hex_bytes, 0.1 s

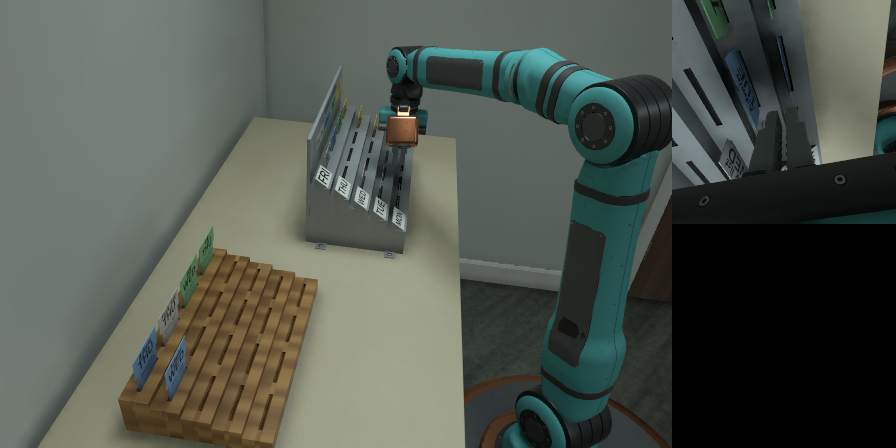R 180 666 1228, -1 99 -13, 99 -1 -16, 6. Base. Camera 812, 2 58 82, 100 -4 0

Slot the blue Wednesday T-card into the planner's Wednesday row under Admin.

6FE7947CF800800800ECD800800800
